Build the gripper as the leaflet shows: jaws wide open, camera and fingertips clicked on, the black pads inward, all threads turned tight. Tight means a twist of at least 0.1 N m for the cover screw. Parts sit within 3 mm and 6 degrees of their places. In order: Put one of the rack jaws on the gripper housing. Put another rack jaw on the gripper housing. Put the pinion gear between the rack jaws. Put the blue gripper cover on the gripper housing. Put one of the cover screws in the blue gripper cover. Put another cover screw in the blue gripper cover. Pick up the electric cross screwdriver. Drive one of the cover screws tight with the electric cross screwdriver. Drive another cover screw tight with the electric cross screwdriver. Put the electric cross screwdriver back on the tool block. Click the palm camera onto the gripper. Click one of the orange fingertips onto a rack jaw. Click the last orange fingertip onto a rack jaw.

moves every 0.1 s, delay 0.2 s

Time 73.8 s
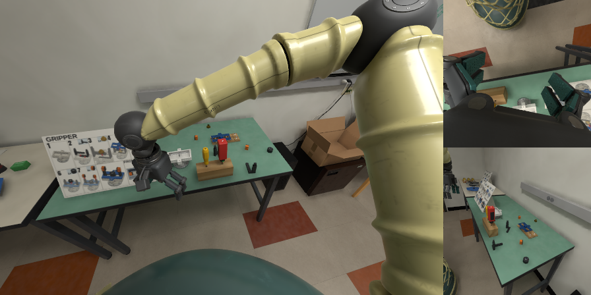C542 R454608318500600500404500527112e566508328

hold
B501500504
B504500514
B508500528
R499501501 B512500541
B515501552
R499500500 B518501562
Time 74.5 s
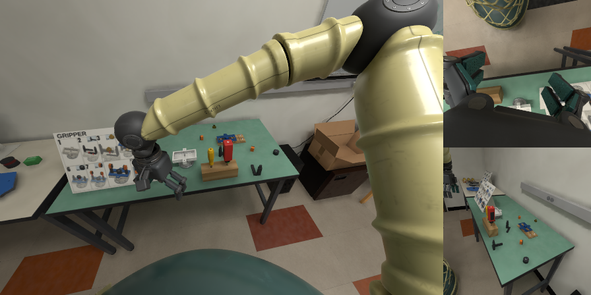C542 R454608318500600500404500527112e567508326

B520501568
R499500500 B522501572
B522502574
R499500500 B521502573
B520501567
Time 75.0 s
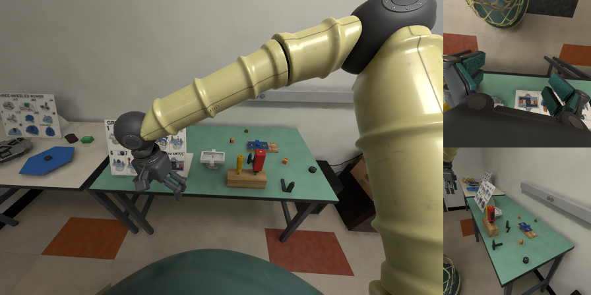C542 R453608318500600500404500526112e568508324

B519501560
B516501553
B512501541
R500499499 B508500527
R501499499 B504500513
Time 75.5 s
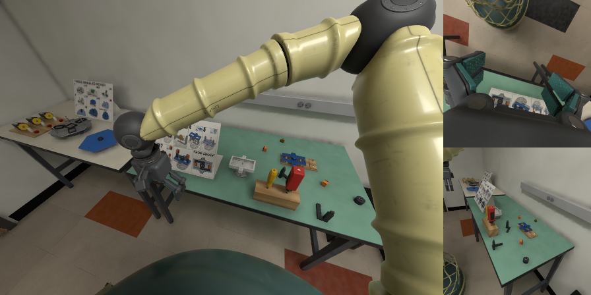C542 R453608317500600500404500526112e567508325

R502499500
R501500500
hold
hold
hold
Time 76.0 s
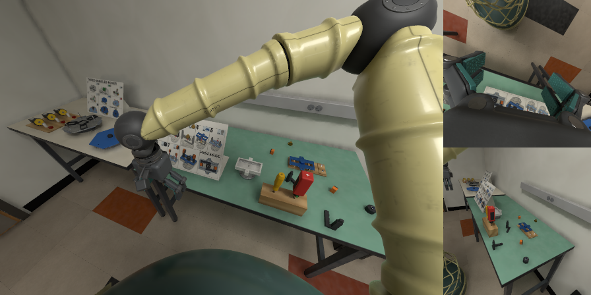C542 R454608318500600500404500527112e566508328

R506500503500501500500
R513500507500502500460
R524500513500504500460
R534500518500506500460
R543500522500508500460
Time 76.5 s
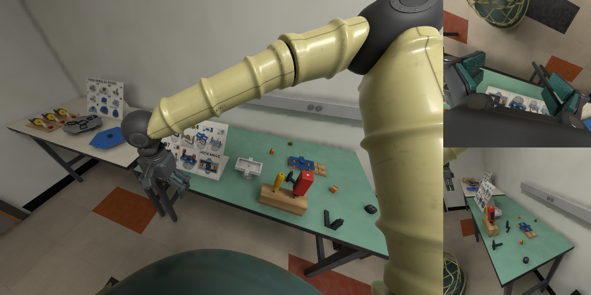C542 R458608320500600500404500529109e569509327

R548499526500509500478
R551499528500509500500
R552500528500509499500
R552500528500509499500
R551500528500509499500e543503481
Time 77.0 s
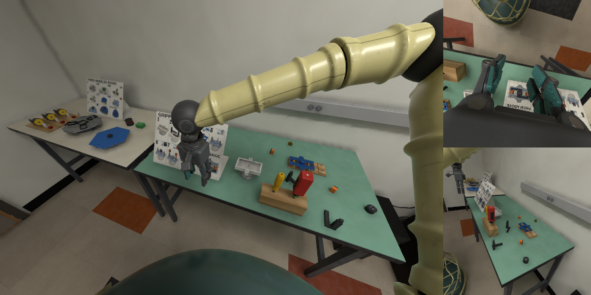C542 R483608333499600500410500543054e593511322

R551500528500509499500
R552500528501509499500
R552500528501509499500
R551499528500509500500
R551499528500509500500
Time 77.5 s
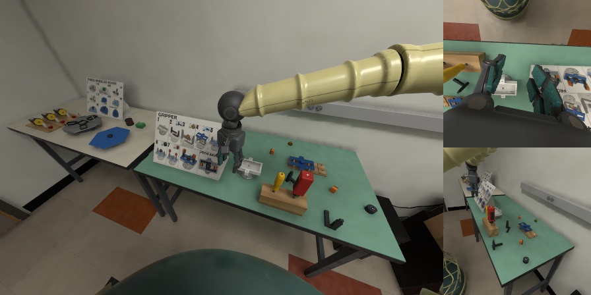C542 R511608348500600500419500558054e617514312

R552500528500509499500
R551502527500509499500
R550504525501509499500
R550509520501509499500
R550515514500509499500
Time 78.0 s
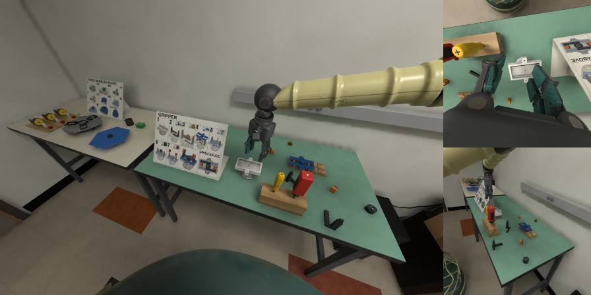C542 R539608363499600499430500571054e636520301

R550522508500510499500
R548528503501510499500
R546530500501509499500
R543529499500508499500
R538526499500507500500
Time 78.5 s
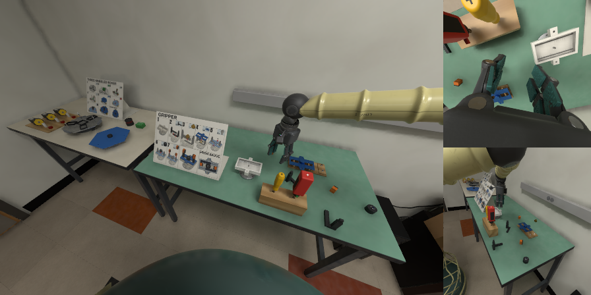C542 R566619368499600500444500583054e650528291

R532523498500506500500
R525519498500505499500
R519516499500504499500
R513514500
R509513499500502500500
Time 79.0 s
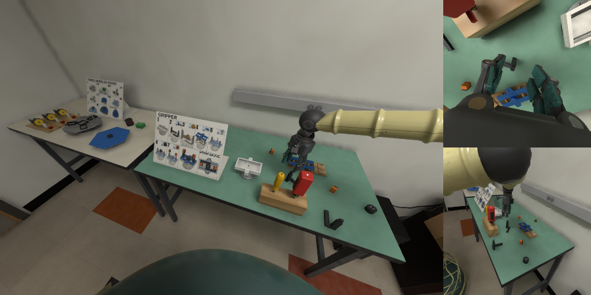C542 R584632368500600500454500589054e659536283

R505510500
R502507500
R500504500
hold
hold
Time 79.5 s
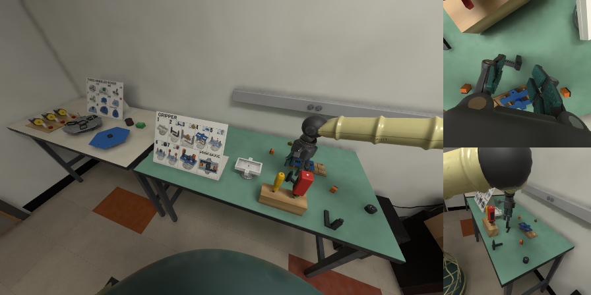C542 R588638367499600500456500590054e661539281

hold
hold
R499499500
R498499501
hold
R499500500
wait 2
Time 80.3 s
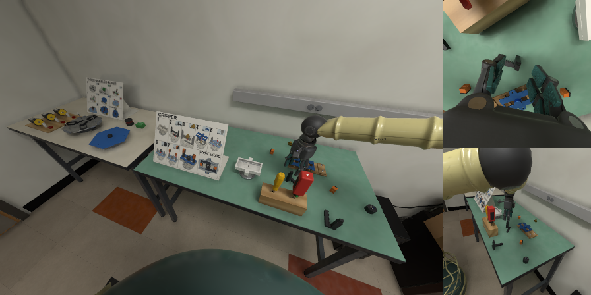C542 R588638368500600500456500590054e661539282

R500503500
R499507501
R499514501500499499500
R500519500
R500523500501499500500
R500524500
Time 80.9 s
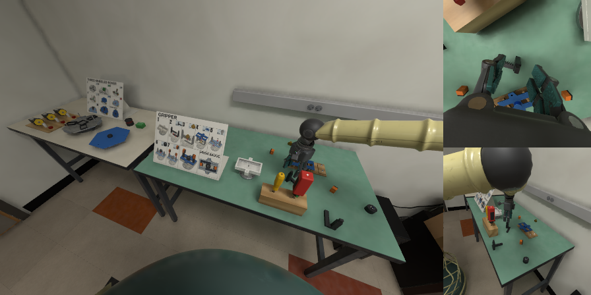C542 R588643368500600499455501589054e661540283

R500522500500500500500
R500517501
R499511500
R499506499
R500502500
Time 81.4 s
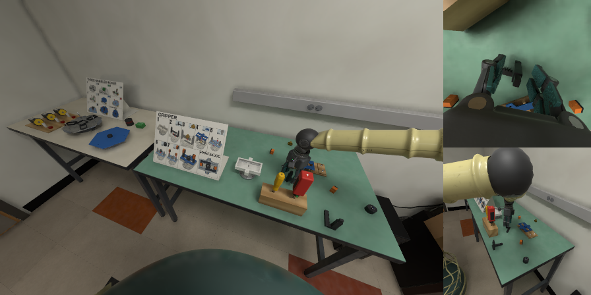C542 R588653368500600500455500589054e660545286

hold
R500500500500500500460
R499499500500500500460
R499499500500500500460
R500500500500500500462
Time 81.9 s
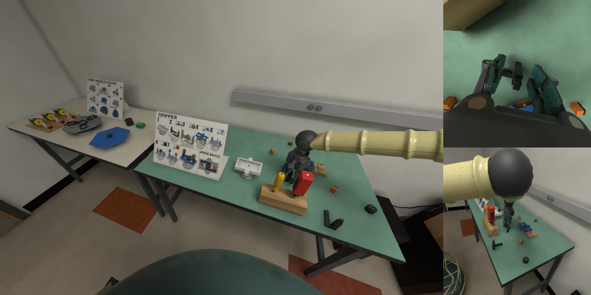C542 R588655368500600500455500589048e660546287

R500500500
Re502504499
hold
hold
R499498500
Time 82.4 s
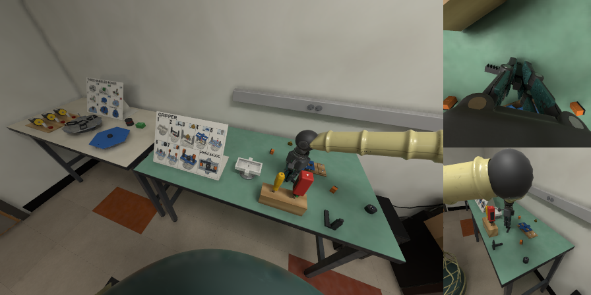C542 R588655368500600500455500589013e660546287

R499497500
R500494500
R499491500
R496487501500499500500
R492485502500497500500
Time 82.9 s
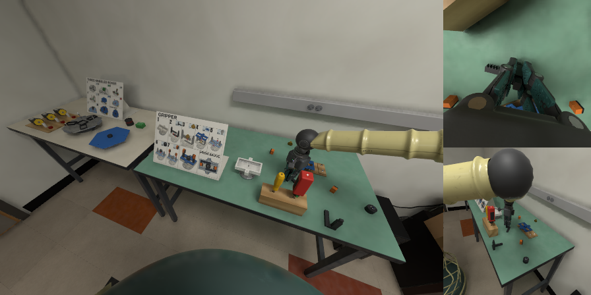C542 R588654368500600500455500589013e661546286

R483482504500494500500
R474478506500491500500
R464474510500488500500
R457472512500485500500
R452474513500483500500
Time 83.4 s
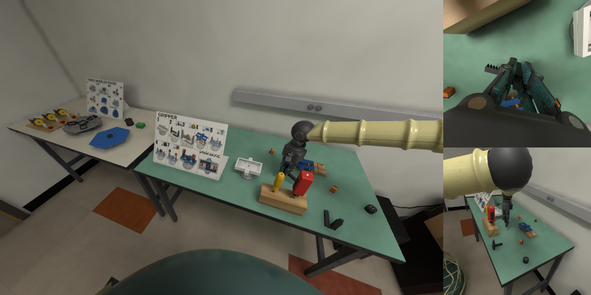C542 R579644370500600500445500584013e657542289

R450476513500483500500
R449480513500483500500
R448486514500483500500
R449492513500484500500
R452497512500485500500
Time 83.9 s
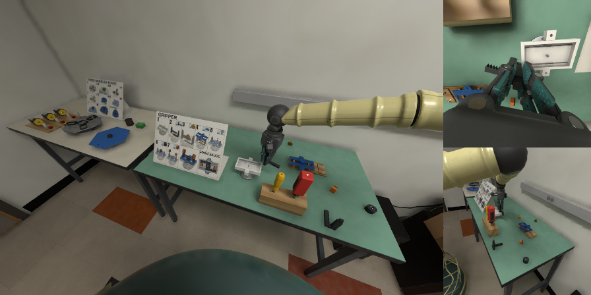C542 R553631378500600500422500562013e642534304

R459499511500487501500
R466499510500489501500
R474502507501492501500
R480505505501494500500
R486507503500496500500
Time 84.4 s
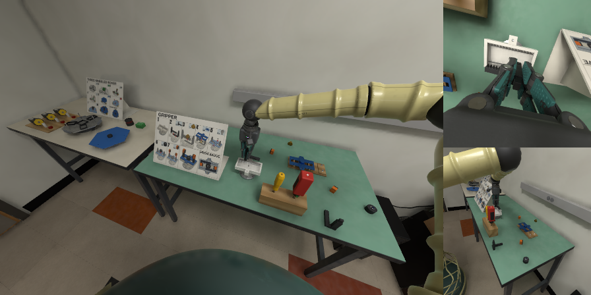C542 R530630384500600499409500541013e625535318

R490508502500497500500
R495508501
R498507500
R500504500
hold
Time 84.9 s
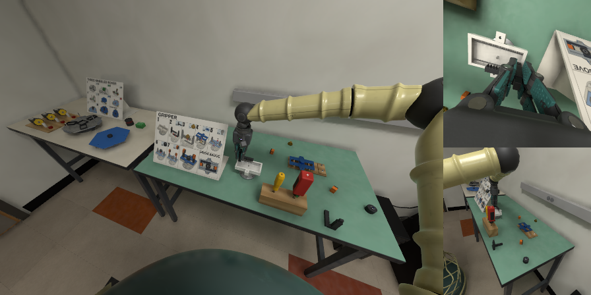C542 R525633385500600499406500535013e620537323

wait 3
R499500500
R499502499500499500500
R500504498
R500504499
R500503500
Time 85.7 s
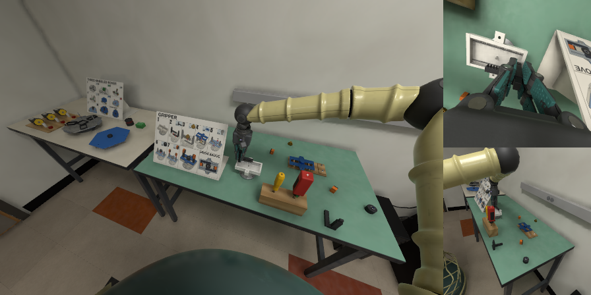C542 R524635385500600500406500535013e620538324

R500502500
R500502500
R499502500
R499502500
R500503500
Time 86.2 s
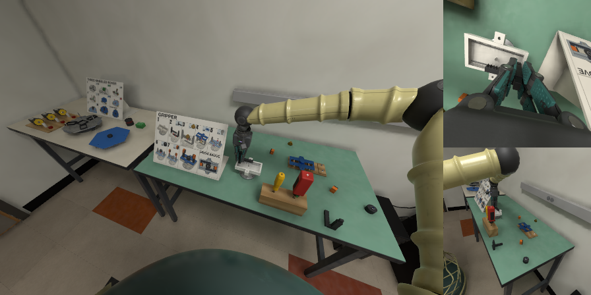C542 R525637385500600500406500535013e620539324

R500505499
R500506499
R500505500
R500503500
R500502500
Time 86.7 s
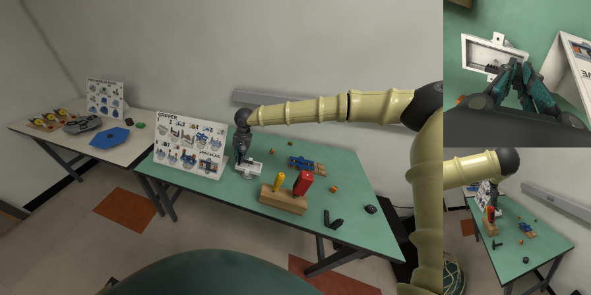C542 R524639385500600500406500535013e620540325

hold
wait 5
R500500499
hold
hold
R500501500500500500517
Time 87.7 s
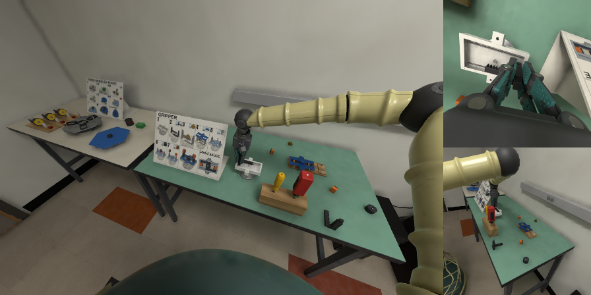C542 R525640385500600500406500534013e620540325

hold
hold
hold
R500497500
R500493500
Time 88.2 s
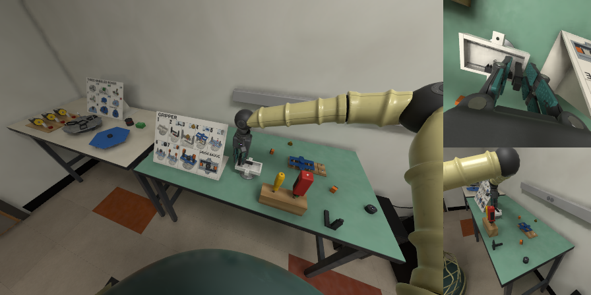C542 R525640385500600500406500534031e620540325

R500487499
R500479499
R504473499500502500524
R511472497500505500500
R522475495500508500500
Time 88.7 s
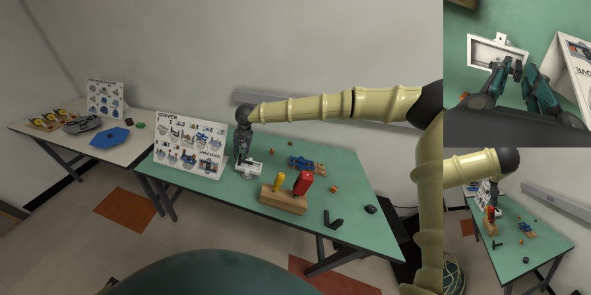C542 R525633384500600500406500535031e620538323

R535480492500512500500
R545487489499516500500
R552491488499519500500
R556494487500521500500
R558494487500522500500
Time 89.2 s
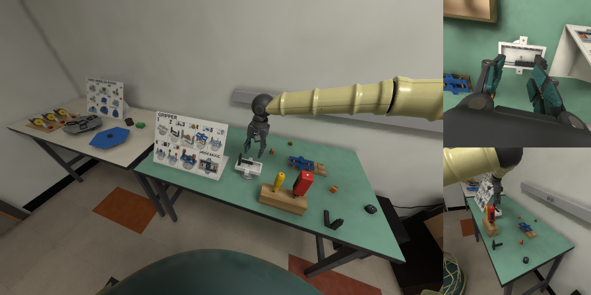C542 R542623380500600500416500555054e632531312

R558494487500521500500
R558494487499521499500
R555496484499521499500e531504461
R550498480500521499500
R545502472500521499500
